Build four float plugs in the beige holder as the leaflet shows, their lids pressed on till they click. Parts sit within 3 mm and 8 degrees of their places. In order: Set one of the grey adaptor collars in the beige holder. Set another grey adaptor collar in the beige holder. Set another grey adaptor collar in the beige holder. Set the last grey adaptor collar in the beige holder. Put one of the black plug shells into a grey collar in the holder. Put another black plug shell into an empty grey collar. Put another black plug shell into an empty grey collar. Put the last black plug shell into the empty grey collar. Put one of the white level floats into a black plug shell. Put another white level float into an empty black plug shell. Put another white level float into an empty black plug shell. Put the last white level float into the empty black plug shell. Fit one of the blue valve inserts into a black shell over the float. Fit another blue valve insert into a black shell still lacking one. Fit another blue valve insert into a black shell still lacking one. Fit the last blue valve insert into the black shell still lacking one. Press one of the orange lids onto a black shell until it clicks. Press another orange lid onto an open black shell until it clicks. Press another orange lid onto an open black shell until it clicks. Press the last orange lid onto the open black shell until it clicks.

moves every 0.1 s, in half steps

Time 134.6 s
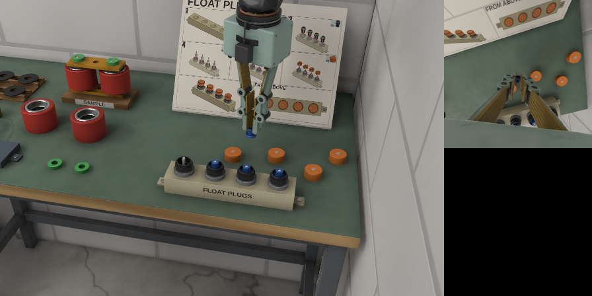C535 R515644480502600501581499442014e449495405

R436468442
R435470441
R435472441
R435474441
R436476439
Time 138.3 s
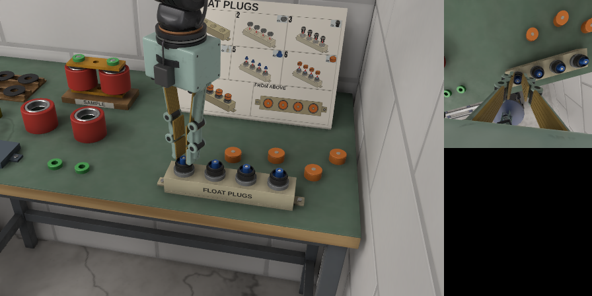C535 R480643449501600499581499442024e431468391

R511474503503506500528
R538470509504510498500
R564478519504514498500
R588488526503516500500
R598492527503516497500
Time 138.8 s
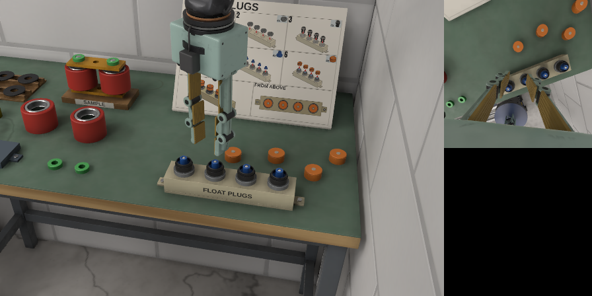C535 R495637453501600502574500433052e436469389

R604496530504516496500
R603500531504516496500
R604502530506516494500
R604504530504516493500
R604506530504516493500
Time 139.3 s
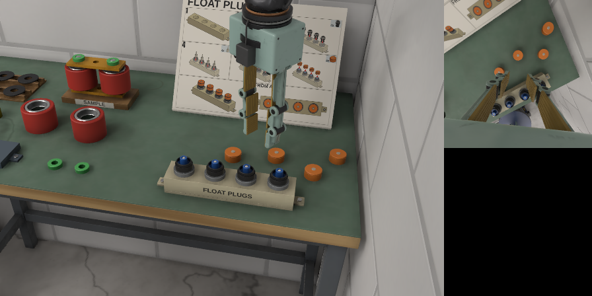C535 R522636460503600503564500423052e449481391

R603508531504516493500
R603510528505516491500
R604510530505516491500
R604516530505516491500
R604518530505516491500
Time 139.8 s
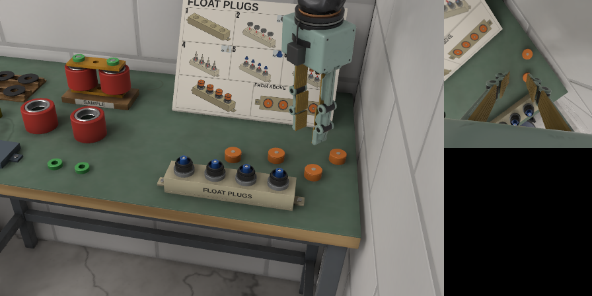C535 R549639468507600505552500415052e463498394

R594520526505516491500
R581522525504514490500
R560526518503514491500
R540526513504512493500
R519522507
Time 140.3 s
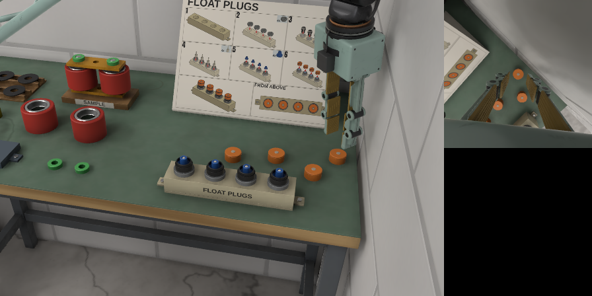C535 R564645472510599505542500409052e472515397

R506512503
R499506501501500496500
hold
hold
hold
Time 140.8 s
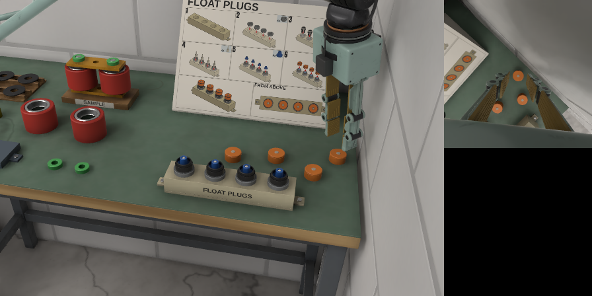C535 R565646472513599506541500409052e472515398

R501514499
R501530499
R500540500
R500538500
R500534500
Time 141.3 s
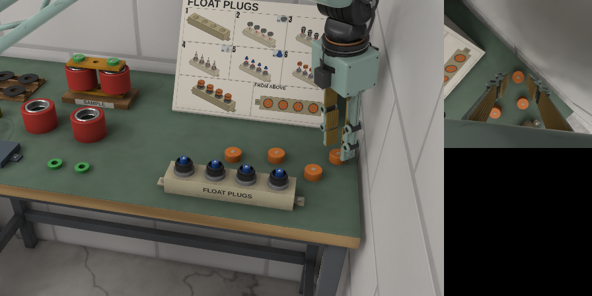C535 R565654472513599506541500409052e473519399

R500534500
R500522500
R500512500
hold
R500502500500500500474
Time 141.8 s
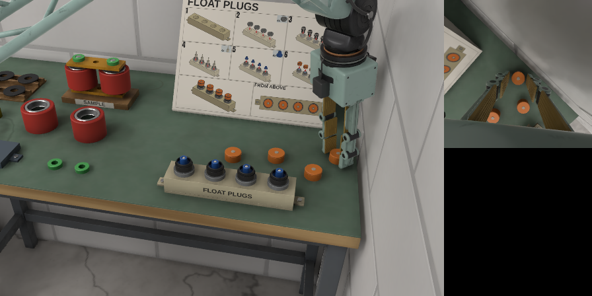C535 R565658472513599506541500409052e474521399

hold
hold
hold
hold
hold
R500498500
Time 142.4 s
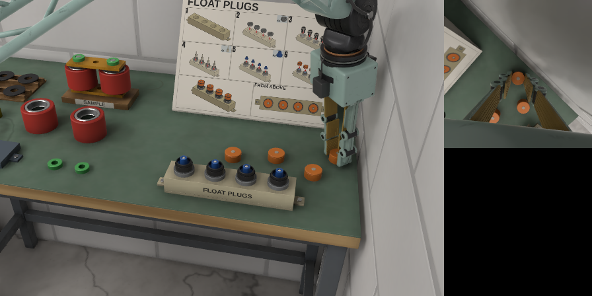C535 R565658472513599506541500409037e474521399

R497488497
R491474492
R475460479
R461454466
R449454455
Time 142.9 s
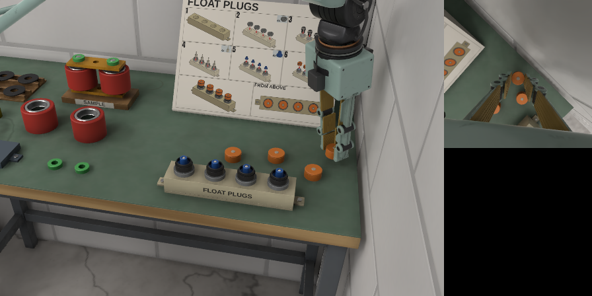C535 R561651468514599507541500409037e470510396

R446456449
R443462446
R442464448
R441466446
R441468446
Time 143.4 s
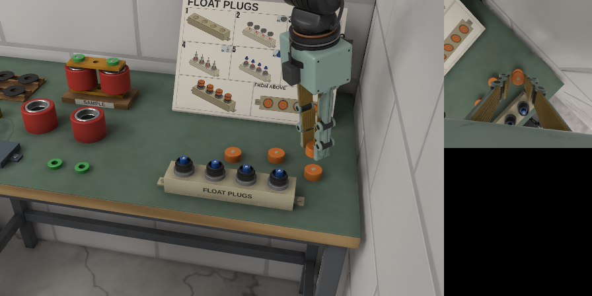C535 R546641455515599507541500409037e460488387

R439472445
R439476445
R439482445
R442490448
R457506462
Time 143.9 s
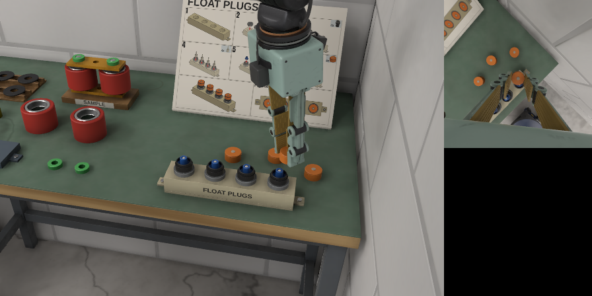C535 R530636441514599507541501409037e451473379

R474520475
R490522490
R497514497
R500504500
hold
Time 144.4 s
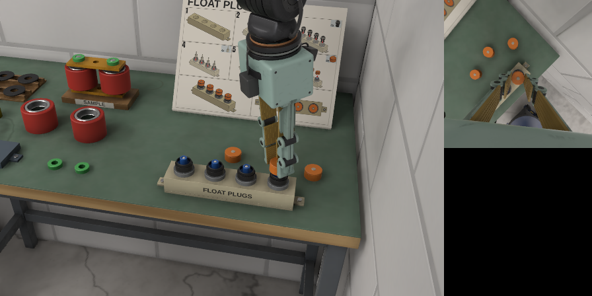C535 R526639438513599506541500409037e451473379

hold
hold
R500504503
R500506503499500499500
R501510501
R500510500
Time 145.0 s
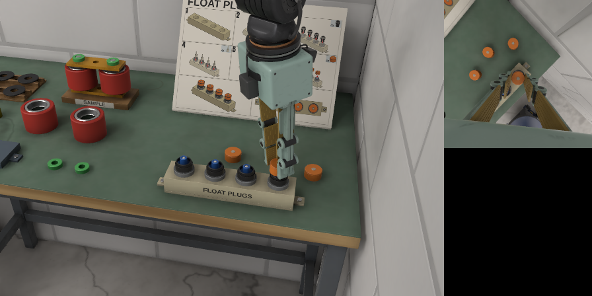C535 R526640438513599505541499409037e451474380

R500510500
R500510500
R500512500
R500518500
R500520500
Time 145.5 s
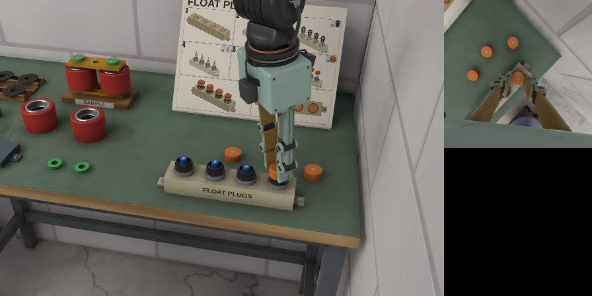C535 R526643438513599505541499409037e452475381

R500518500
R500522500
hold
R500516500
R500508500
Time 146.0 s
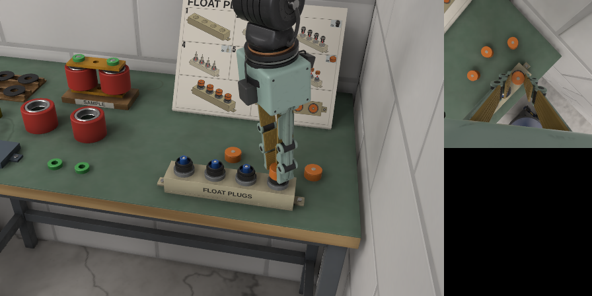C535 R526643438514599505541499409037e452475380

R500504500
R500500500499500501511
hold
R500498500500500500500
hold
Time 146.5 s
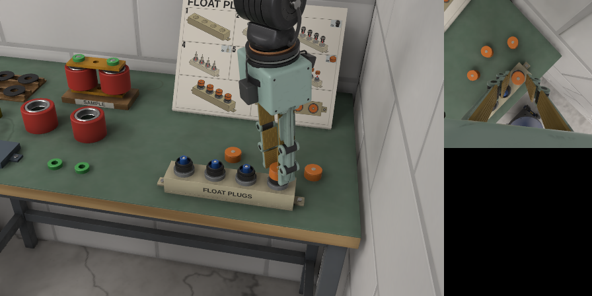C535 R526643438513599505541499409048e452475380

hold
hold
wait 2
R501486501
R503470503501500501500
R517460514500500506500
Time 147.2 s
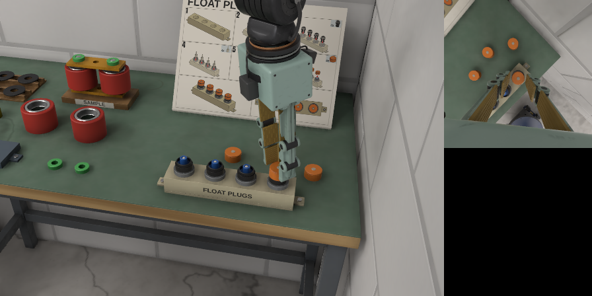C535 R526641438513599505541499409048e451473379

R532466527499500507504
R546486541496500507500
R551502545496500507500
R554518548496500507500
R554524548497500506500
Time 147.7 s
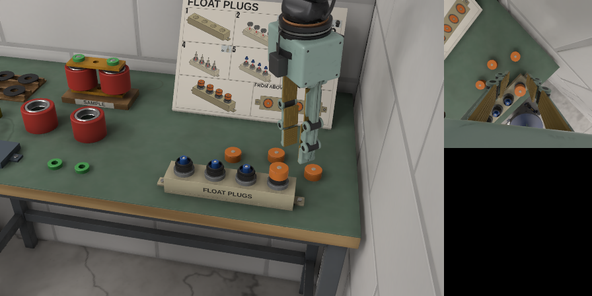C535 R538636448506600502541500409052e458484384

R552528547497500506500
R549534544500500506500
R538538533499500504500
R525536521500500503500
R512526511
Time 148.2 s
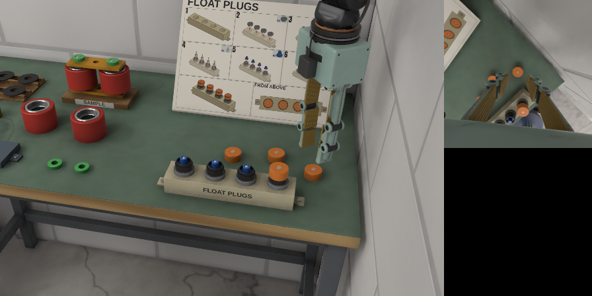C535 R548643456500600499541499409052e469503392

R504514504
hold
R500502500
hold
hold
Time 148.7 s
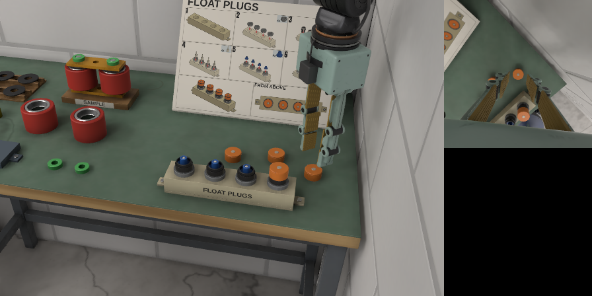C535 R549646457500600500541500409052e469504392

R500514500
R500528500
R500538500
R501536501
R500534500
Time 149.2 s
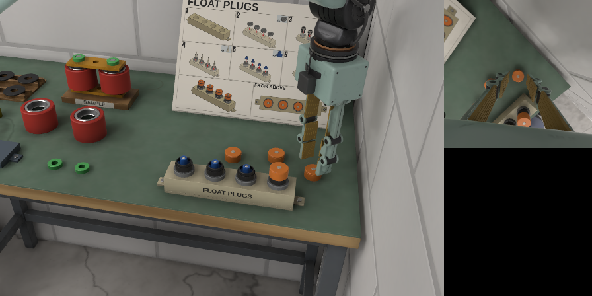C535 R549653457500600500541500409052e471508393

R500536500
R500524500
R501512501
hold
hold
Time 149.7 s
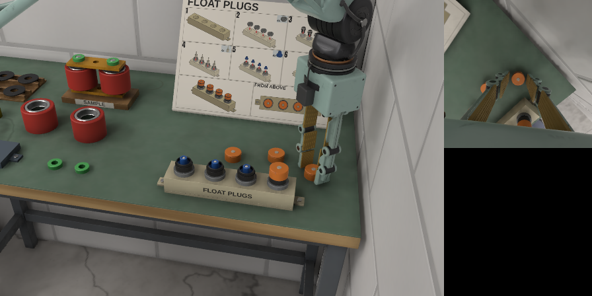C535 R549658457500600500541500409052e472511394

R499500499500500500474
hold
R500500500
hold
hold
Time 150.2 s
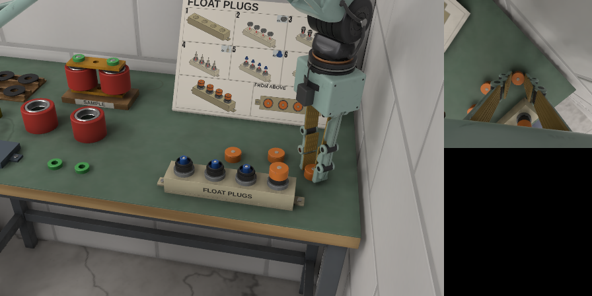C535 R549658457500600500541500409037e472511394

hold
R500498500
R500486500
R497470500
R489448495
R479434491
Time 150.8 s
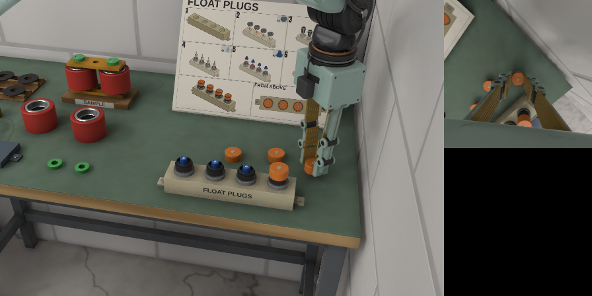C535 R549652457500600500541500409037e470506393

R457426481
R438424475
R423434468
R414446463
R407466459
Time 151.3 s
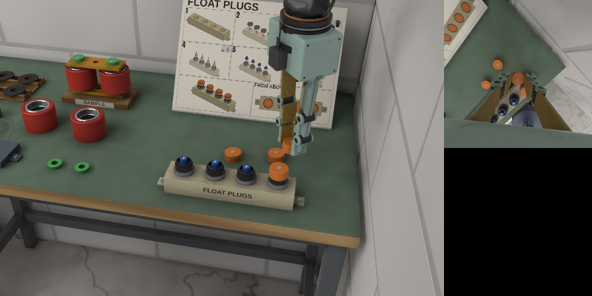C535 R534636452502600502541501409037e457483386

R405478457
R413498461
R426514468
R451530479
R476534488
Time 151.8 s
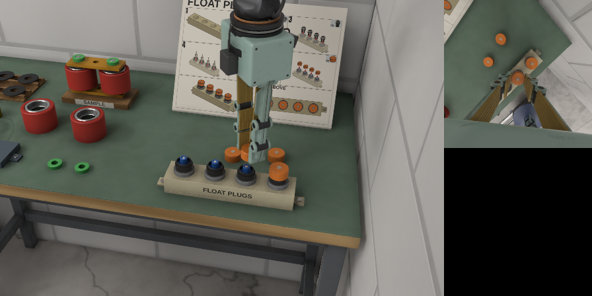C535 R512635442502600501541500409037e446471382

R493530496
R499518499
hold
hold
hold
R500504500
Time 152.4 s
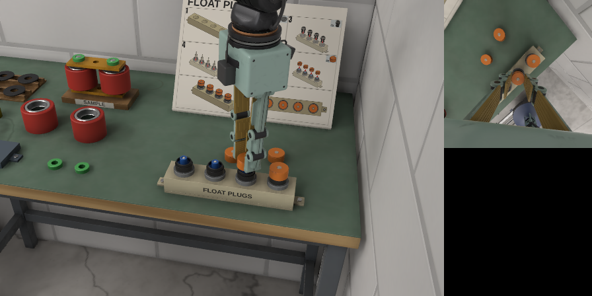C535 R511639441500600500541500409037e447473383

R500506500
R500510500
R501510499
R500510500
R500510500
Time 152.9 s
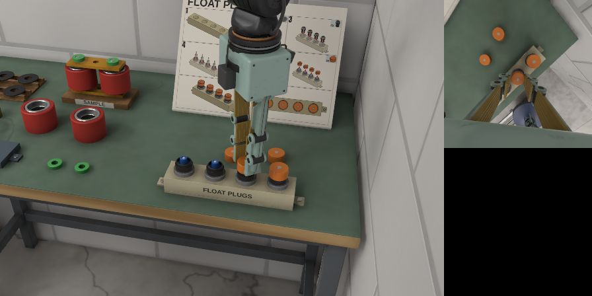C535 R511641441500600500541500409037e448475384

R500512500
R500516500
R500516500
R500518500
R500522500
hold
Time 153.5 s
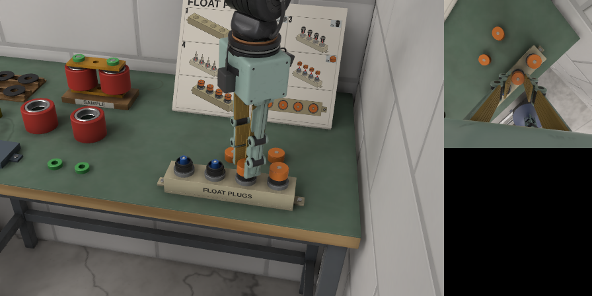C535 R511643441500600500541500409037e449475385

R500516500
R500508500
R500504500
R500500500500500500511
hold
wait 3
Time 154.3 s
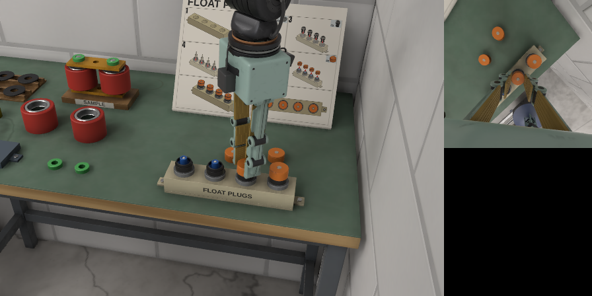C535 R511643441500600500541500409037e449475384

hold
hold
hold
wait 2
R500484500
R502468504
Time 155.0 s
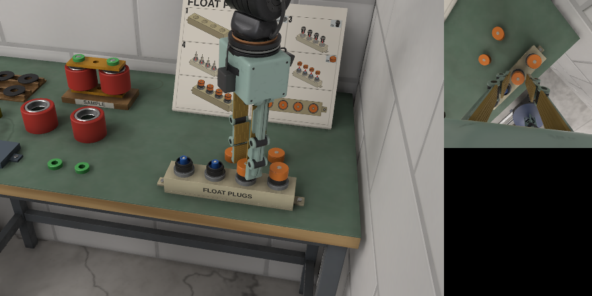C535 R511642441500600500541500409048e448475384

R515462525
R530470550500500500504
R543486571
R547498578
R550512584
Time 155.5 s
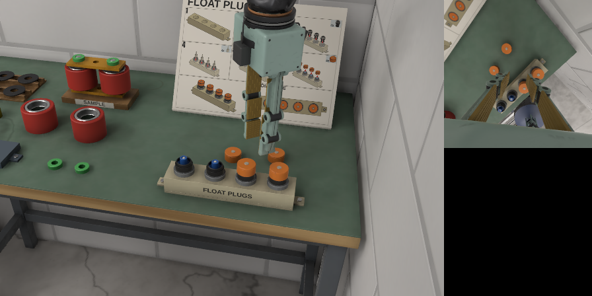C535 R517635452500600500541500409052e450480389

R547520581
R544528575
R540536565
R528540546
R515538528
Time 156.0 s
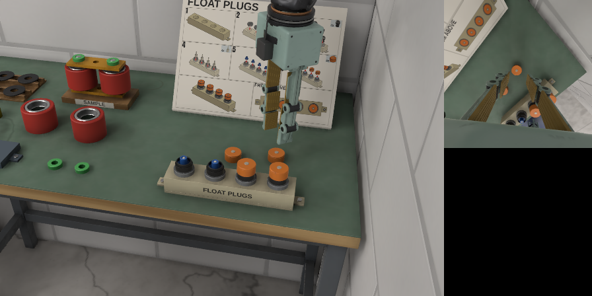C535 R529641470499600499541499409052e458499400

R506526511
R502516504
hold
R500502500
hold
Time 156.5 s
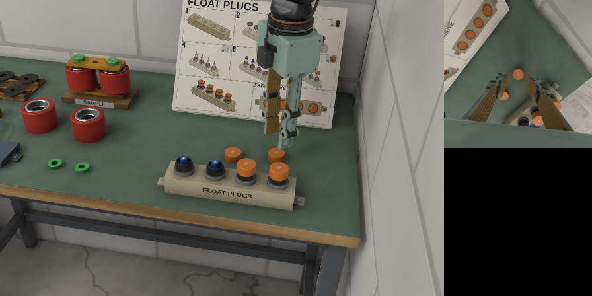C535 R530646473500600500541500409052e458501401

hold
R500514500
R500528500
R501538501
R501536501
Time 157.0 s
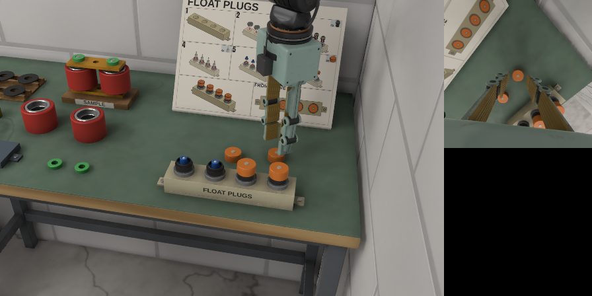C535 R530651473500600500541500409052e459503402

R500536500
R500536500
R500524500
R500512500
hold
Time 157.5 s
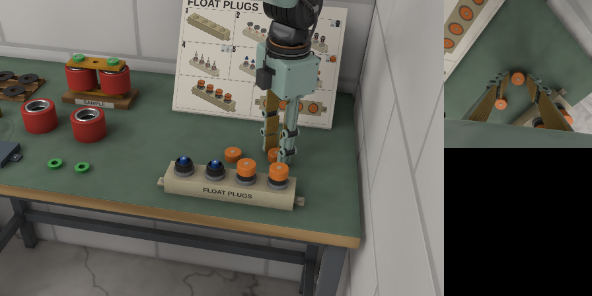C535 R530658473500600500541500409052e461507404

hold
hold
R500500500500500500474
hold
hold
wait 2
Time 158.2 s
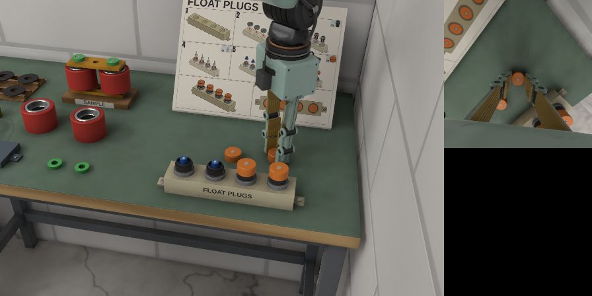C535 R530658473500600500541500409037e461507404

hold
R500498500
R500486500
R496470499
R487450490
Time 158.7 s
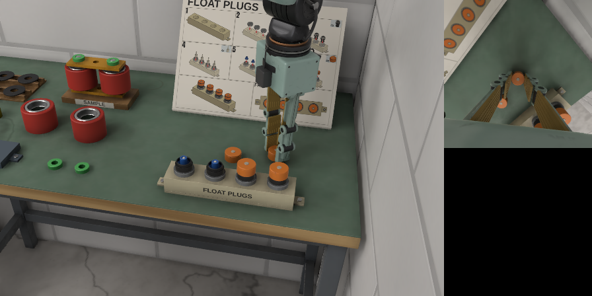C535 R530655472500600500541500409037e460505403

R477436481
R458430466
R442432453
R428442443
R422452437
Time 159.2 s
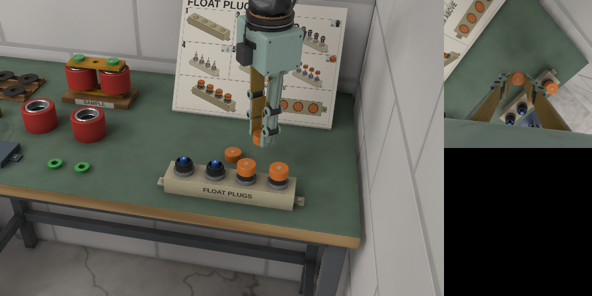C535 R518639463502600502541501409037e450484394

R419468434
R420478433
R426492438
R435504447
R455520463
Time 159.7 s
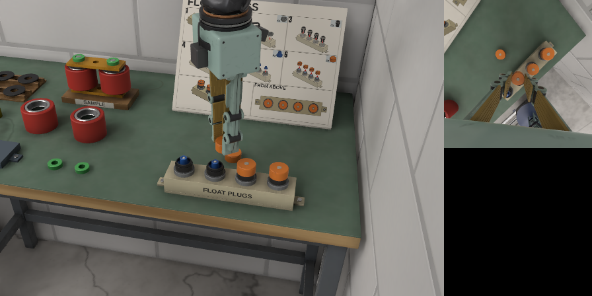C535 R500634449502600502541501409037e438468385

R475528479
R491528492
R497518497
hold
hold
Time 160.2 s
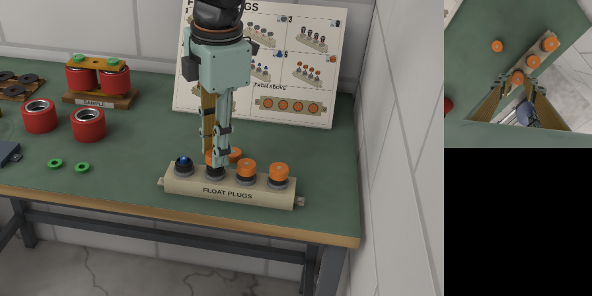C535 R495639445500600500541500409037e439469386

R501504501
R501506501500500503500
R501510501
R501510499
R501510499
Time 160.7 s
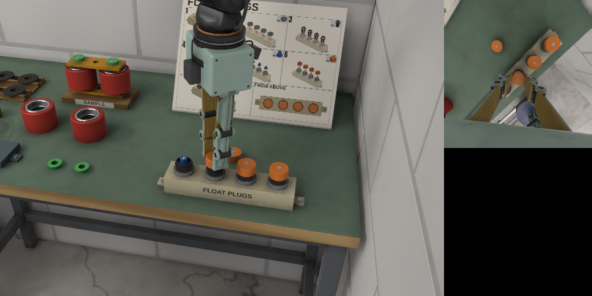C535 R495641445499600500541501409037e440470387

R500510500
R500512500
R500514500
R500514500
R500518500
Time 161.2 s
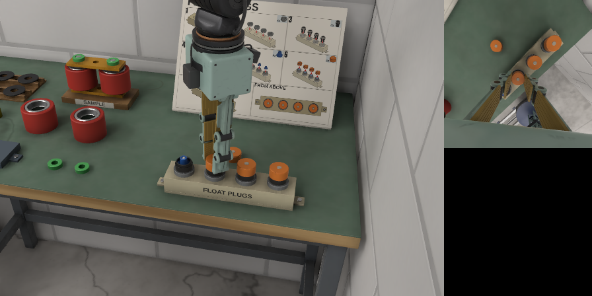C535 R495643445499600500541501409037e441471387

R500522500
hold
R500516500
R500508500
R500504500
R500500500500500500511
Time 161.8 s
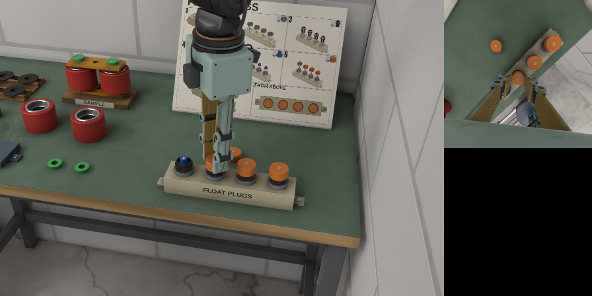C535 R495643445499600500541501409037e441471387

hold
R500498500
hold
hold
hold
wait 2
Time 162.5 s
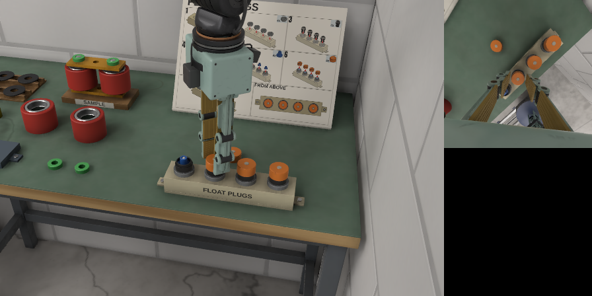C535 R495642445499600500541501409048e441471387

R500486500
R502470504499500499500
R508460521
R515466545500500500504
R521482562500500500500
